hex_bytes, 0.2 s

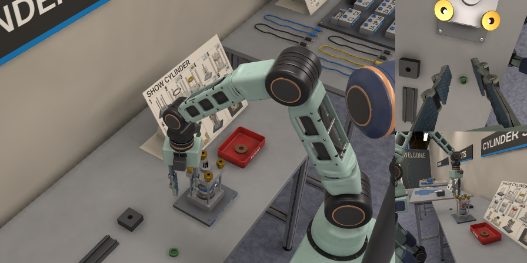R -45 1120 986, 1 100 1, 99 -1 -15, 40. Camera 1289, -1 67 74, 100 1 0

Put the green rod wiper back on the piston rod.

69B7A39A58028022FCB5F
